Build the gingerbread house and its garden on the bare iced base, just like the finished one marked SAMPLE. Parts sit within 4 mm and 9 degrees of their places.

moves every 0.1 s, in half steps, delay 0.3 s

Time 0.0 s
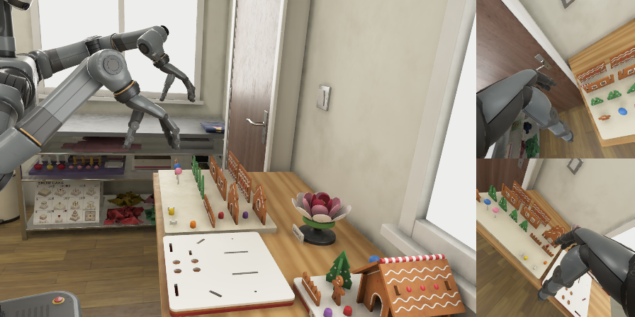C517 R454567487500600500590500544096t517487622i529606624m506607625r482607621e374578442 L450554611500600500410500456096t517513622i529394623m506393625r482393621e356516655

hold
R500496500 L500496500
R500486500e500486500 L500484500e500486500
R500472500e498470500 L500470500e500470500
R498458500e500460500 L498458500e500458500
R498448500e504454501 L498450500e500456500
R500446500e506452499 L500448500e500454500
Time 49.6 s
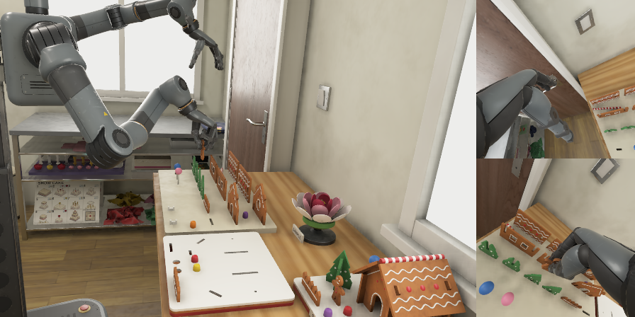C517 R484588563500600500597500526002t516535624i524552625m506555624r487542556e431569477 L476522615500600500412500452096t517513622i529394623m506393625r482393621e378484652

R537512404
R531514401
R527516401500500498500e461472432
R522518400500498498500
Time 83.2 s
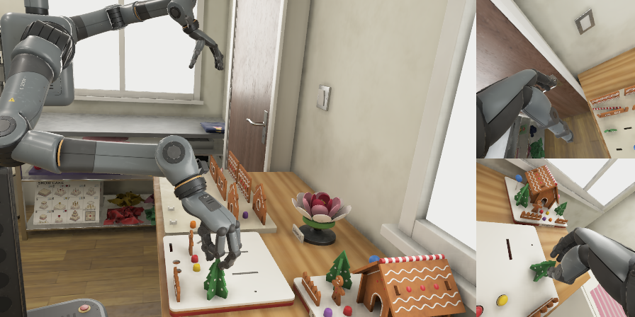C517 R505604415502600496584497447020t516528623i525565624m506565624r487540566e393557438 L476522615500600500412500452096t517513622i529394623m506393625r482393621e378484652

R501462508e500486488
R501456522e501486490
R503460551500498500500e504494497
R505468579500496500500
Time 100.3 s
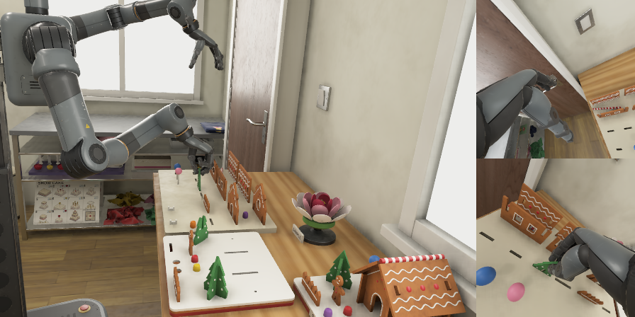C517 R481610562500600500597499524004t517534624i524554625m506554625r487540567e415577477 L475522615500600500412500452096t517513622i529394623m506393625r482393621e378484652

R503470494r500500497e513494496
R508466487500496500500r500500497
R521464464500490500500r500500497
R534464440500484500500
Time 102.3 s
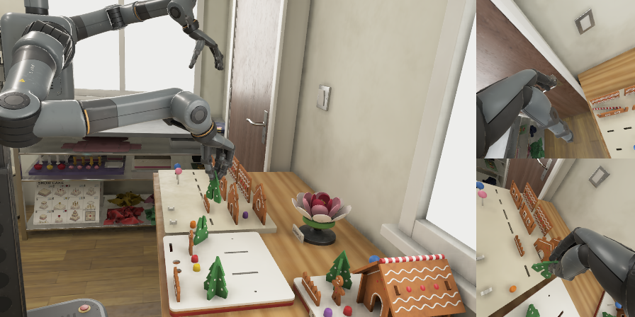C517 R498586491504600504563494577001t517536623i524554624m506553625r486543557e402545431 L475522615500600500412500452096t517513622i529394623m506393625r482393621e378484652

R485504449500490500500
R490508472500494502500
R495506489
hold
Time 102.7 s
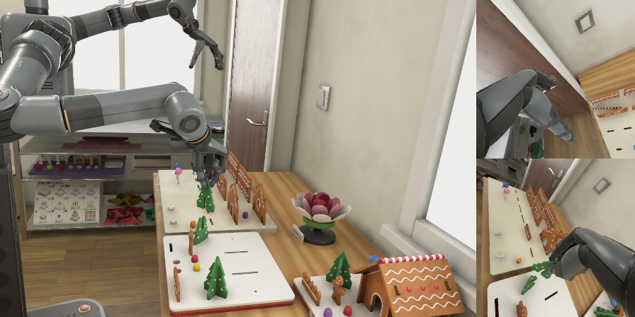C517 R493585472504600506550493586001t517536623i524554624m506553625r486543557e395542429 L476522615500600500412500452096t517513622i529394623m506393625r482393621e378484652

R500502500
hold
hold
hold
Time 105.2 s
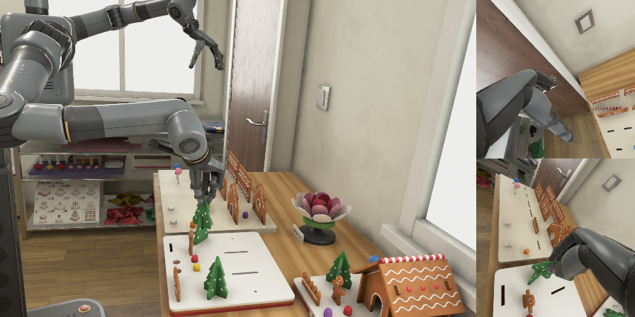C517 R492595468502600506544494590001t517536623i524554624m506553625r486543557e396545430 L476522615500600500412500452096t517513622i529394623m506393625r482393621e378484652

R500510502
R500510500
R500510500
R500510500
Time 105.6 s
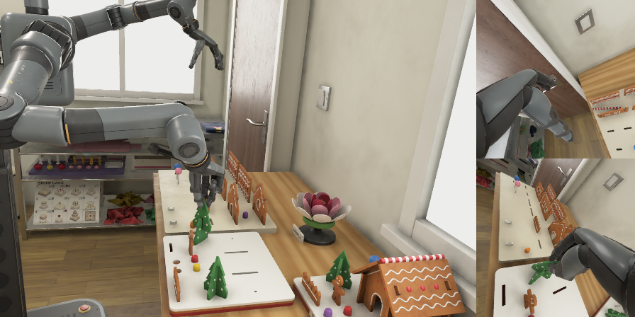C517 R492597468502600506544494590001t517536623i524554624m506553625r486543557e396546430 L476522615500600500412500452096t517513622i529394623m506393625r482393621e378484652

R500510500
R498510500
R498510500
R500510500
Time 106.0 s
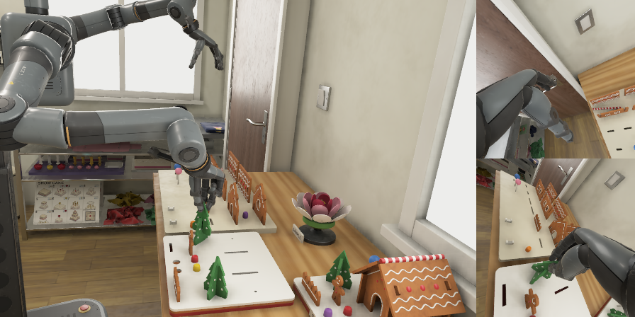C517 R492599468502600506544494590001t517536623i524554624m506553625r486543557e396546431 L476522615500600500412500452096t517513622i529394623m506393625r482393621e378484652

R500510500
R500510500
R500510500
R500510500
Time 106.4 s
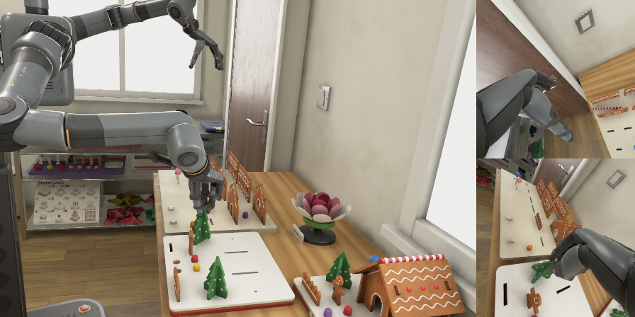C517 R492602468502600506544494590001t517536623i524554624m506553625r486543557e396547431 L475522615500600500412500452096t517513622i529394623m506393625r482393621e378484652

R500512500
R500508500t502510497m500495498
R500500500
R500500500
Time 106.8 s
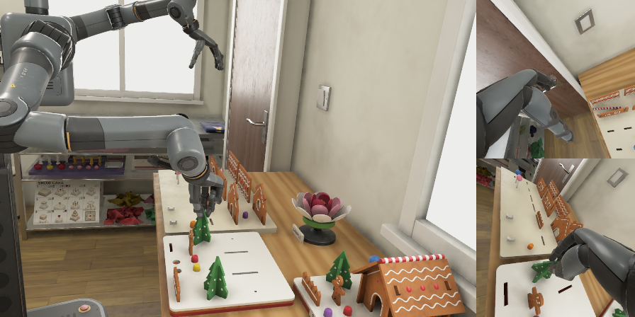C517 R492604468502600506544494590001t517536623i524554624m506553625r486543557e396548432 L476522615500600500412500452096t517513622i529394623m506393625r482393621e378484652

hold
hold
hold
hold
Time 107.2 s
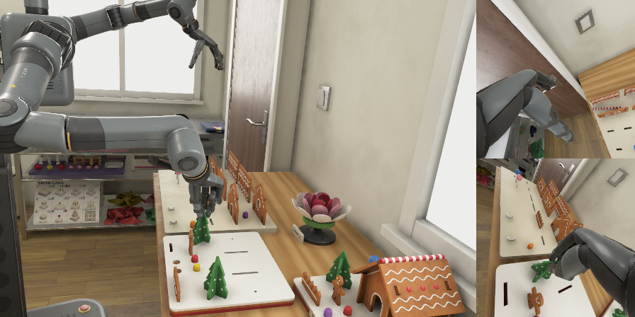C517 R492604468502600505544494590001t518536623i524555624m506553625r486543557e396548432 L476522615500600500412500452096t517513622i529394623m506393625r482393621e378484652

R498500500t500508498i500496499m500496499
R500498500t500503499i500498499m500499499
R500498500t500499500i500500499m500501500
R500498500t500499500i500501500
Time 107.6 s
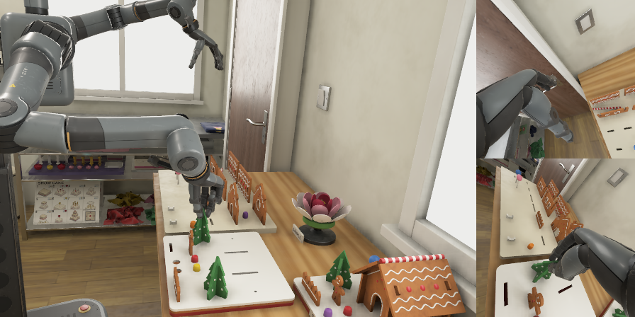C517 R492604468502600505544494590001t518536623i524555624m506553625r486543557e396548432 L475522615500600500412500452096t517513622i529394623m506393625r482393621e378484652

Rt500498500i500502500m500502500
R500498500t500498500i500503501m500502500
Rt500495500i501506500m500506500r500500501
Rt500494500i501507500m500510499r500499505
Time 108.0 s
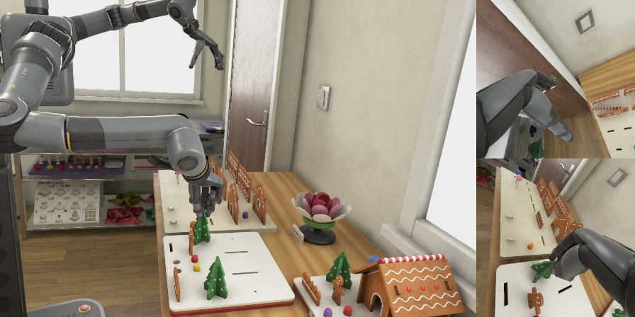C517 R492604468502600506544494590004t517534623i524556624m506554625r486543557e396548432 L476522615500600500412500452096t517513622i529394623m506393625r482393621e378484652

Rt500496500r500497506
Ri500504500r500498507
R500498500r500499505
R500488500i500501500r500500504
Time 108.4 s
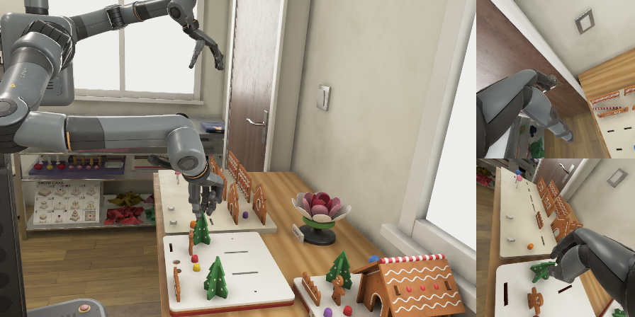C517 R492604468502600506544494590014t517530623i525561624m506560625r487542558e396548432 L476522615500600500412500452096t517513622i529394623m506393625r482393621e378484652

R498476502
R499462506500502500500
R500456514500504500500
R503462539500512502500
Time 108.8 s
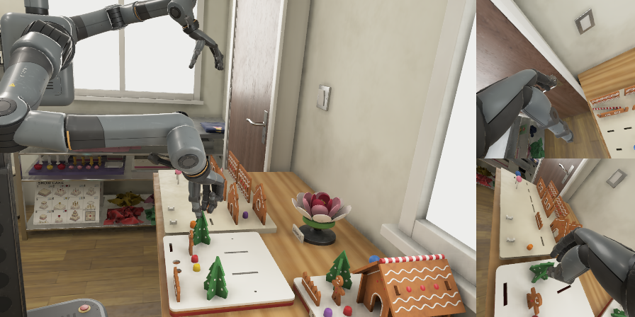C517 R492602468502600505544494590020t517528623i525565624m506565624r487540566e396548432 L476522615500600500412500452096t517513622i529394623m506393625r482393621e378484652

R505472565500520502500
R507486586500524502500
R507498598498528502500
R508504604498530500500
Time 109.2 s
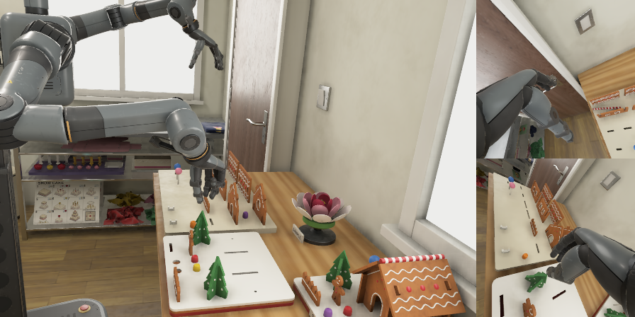C517 R493594474502600505550495587021t517528623i525565624m506565624r487540567e396546430 L475522615500600500412500452096t517513622i529394623m506393625r482393621e378484652

R508508604500530500500
R508508602500530500500
R508508602500530500500
R508508604500530500500
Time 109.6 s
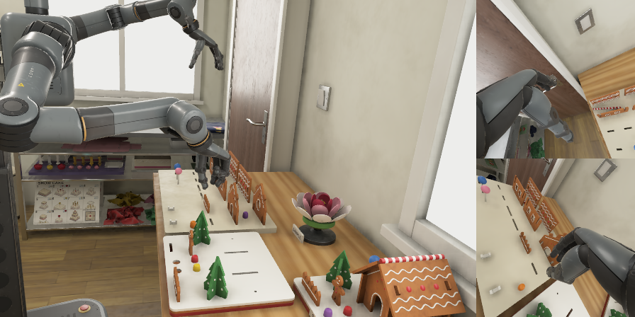C517 R495593492502600503565497576021t517528623i525565624m506565624r487540567e400547432 L476522615500600500412500452096t517513622i529394623m506393625r482393621e378484652

R508508604500530500500
R508508602498530500500
R508508602498530502500
R508508602500530502500
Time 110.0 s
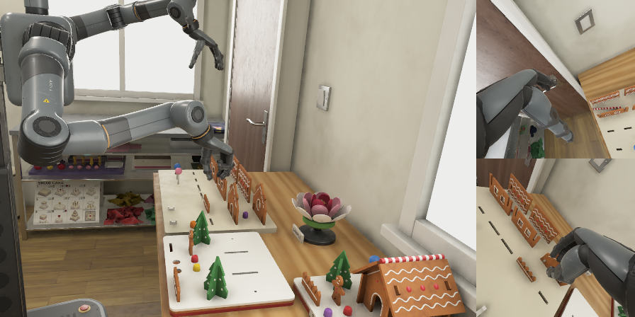C517 R497596518501600502582498557021t517528623i525565624m506565624r487540567e409557441 L476522615500600500412500452096t517513622i529394623m506393625r482393621e378484652

R509508600500530500500
R506512590498526500500
R504516573498520500500
R504520547500512500500
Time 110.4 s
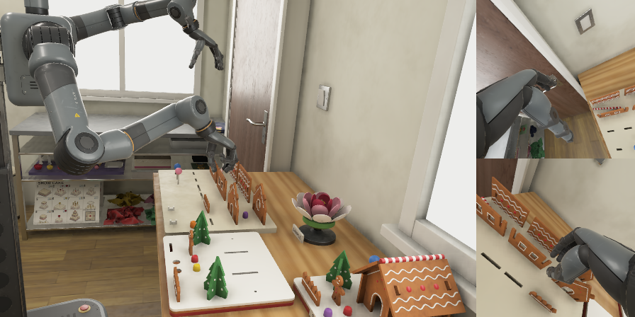C517 R499598540500600501593499537021t517528623i525565624m506565624r487540567e419568459 L476522615500600500412500452096t517513622i529394623m506393625r482393621e378484652

R501518524500506500500
R501510508
hold
hold
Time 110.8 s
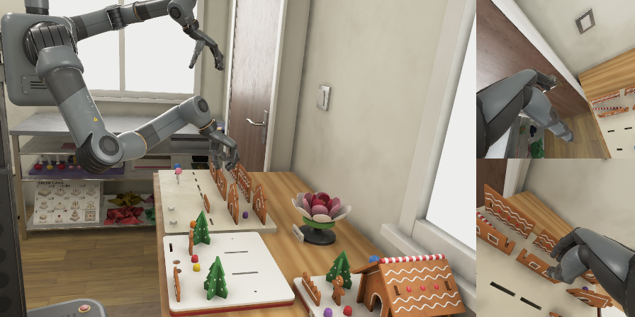C517 R500601554500600500597500525021t517528623i525565624m506565624r487540567e425572475 L476522616500600500412500452096t517513622i529394623m506393625r482393621e378484652

hold
hold
R498510500
R498522498t500502500i500498500m500498500
R500532498t500504500i500496500m500496500
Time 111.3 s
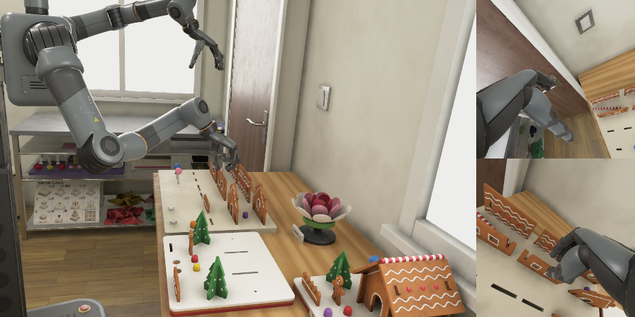C517 R500602555500600500597500524021t517528623i525565624m506565624r487540567e425572476 L476522615500600500412500452096t517513622i529394623m506393625r482393621e378484652

R500536498t500504500i500496500m500496500
R500530500t500504500i500496500m500496500
R500520500t500504500i500496500m500496500
R500510502i500495500m500496500
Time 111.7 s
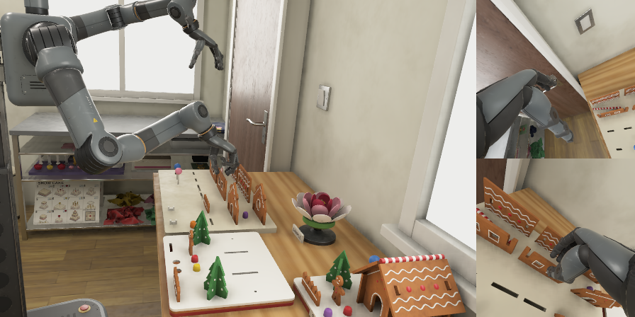C517 R500607554500600500597500524017t517530623i525563624m506564624r487540567e424573476 L475522615500600500412500452096t517513622i529394623m506393625r482393621e378484652

Rt499504500i500495500m500496500
R500500500500500498500t499504500i500495500m500495500
Rt500504500i500495500m500495500
Rt500501500i500499500m500499500
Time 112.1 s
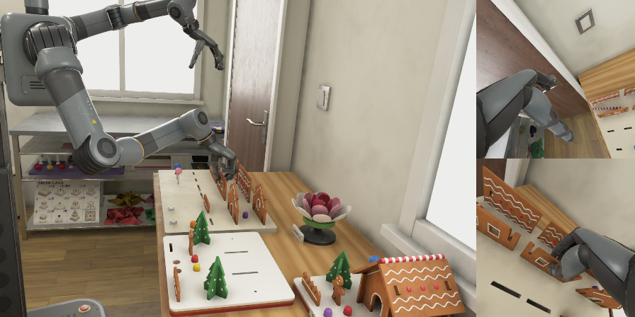C517 R500611554500600500597500524007t517534623i525558625m506559624r487540567e423574476 L476522616500600500412500452096t517513622i529394623m506393625r482393621e378484652

Rt501506498i500498499m500499499r500500499
R500500498t501510497i500496498m500497498r500500497
R500492498t502512495i500494497m500495497
R500480500t501511496r500500497
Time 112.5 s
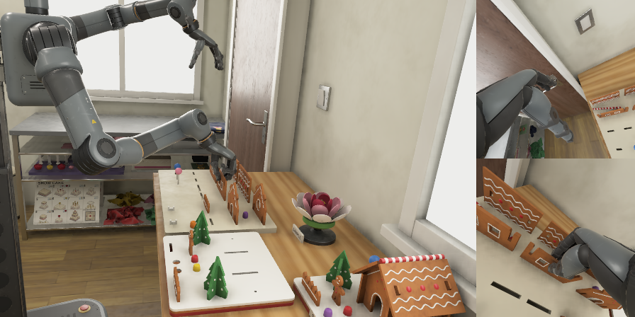C517 R500611554501600500597499524003t516535624i524555625m506555625r487540567e422574476 L475522615500600500412500452096t517513622i529394623m506393625r482393621e378484652

R498464500500502500500t501512496i499493497m500494497r500500497
R499450496500508500500i499493498r500500497
R502432486500516500500r500500497
R505416474500522500500
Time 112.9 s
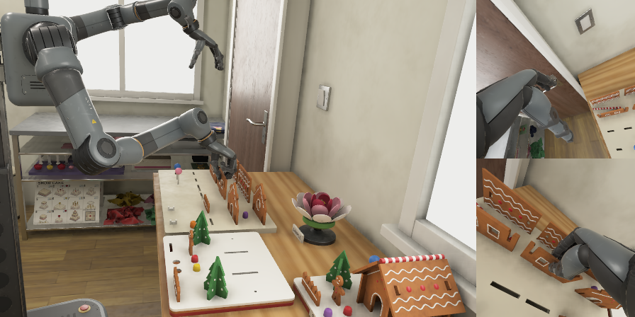C517 R500610554501600500597499524001t517537623i524555624m506555624r487540564e423574476 L476522615500600500412500452096t517513622i529394623m506393625r482393621e378484652

R510416455500528500500r500501497e516490498
R513424435498532500500
R515438421498532500500
R516454411500534500500r500501499
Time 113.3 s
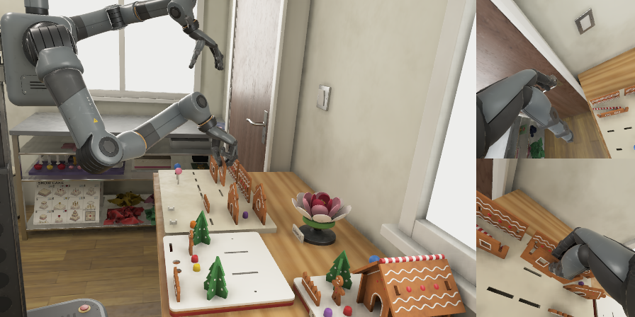C517 R501595551501600500599499513001t516537623i524555625m506555624r487540560e425573477 L476522616500600500412500452096t517513622i529394623m506393625r482393621e378484652

R517468403500534500500
R518476399498534500500
R518486399498532502500
R520492400498532500500e490494470
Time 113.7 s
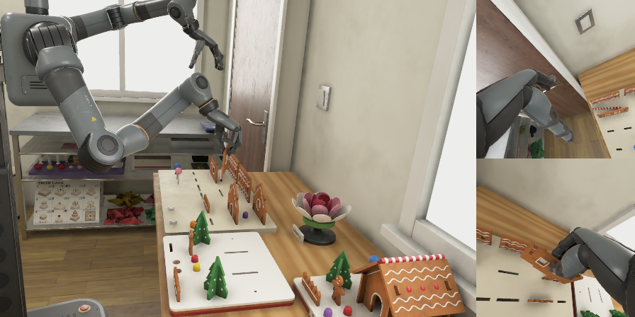C517 R503583538501600500600499492001t516537623i524555625m506555624r487541558e426571474 L476522616500600500412500452096t517513622i529394623m506393625r482393621e378484652

R520498400498534500500e488492470
R520502400498534500500e487494474
R520506400498532500500
R518508399498532500500
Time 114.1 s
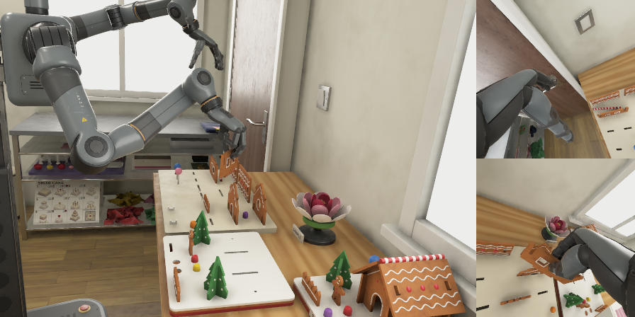C517 R507578516501600500595499468001t516537623i524555625m506555624r487542557e423571468 L476522615500600500412500452096t517513622i529394623m506393625r482393621e378484652

R518510399498534500500
R520512400498534498500
R519514402498532498500e496492481
R517518401498532500500e498490482
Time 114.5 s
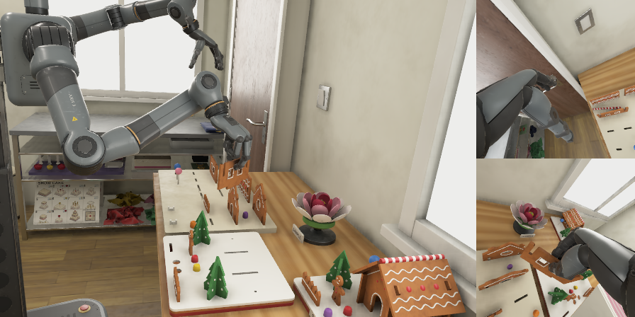C517 R511579490501600499582499443001t516537623i524555625m506555624r487542557e420570464 L476522615500600500412500452096t517513622i529394623m506393625r482393621e378484652

R517522401498534500500e502492488
R519524402498534498500e505492493
R519530406498532498500e507492493
R516536409500532500500e511492495
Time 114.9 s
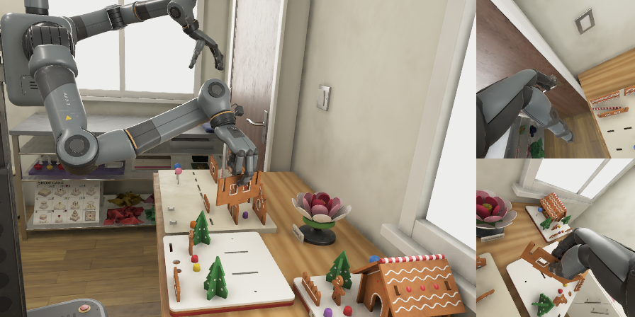C517 R515582468500600498565498424001t516537623i524555625m506555624r487542557e419568460 L476522615500600500412500452096t517513622i529394623m506393625r482393621e378484652

R515548415500532500500e514492500
R514556425498528498500
R511558451498520498500
R505552474498512500500
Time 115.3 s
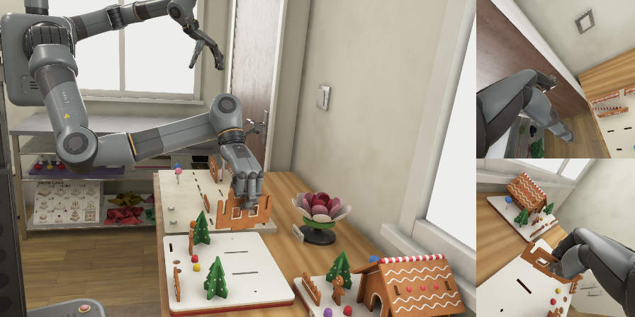C517 R518588450500600497547498412001t516537623i524555625m506555624r487542557e421567459 L476522615500600500412500452096t517513622i529394623m506393625r482393621e378484652

R501538492498506500500
R500522500
R500512502
R500510500
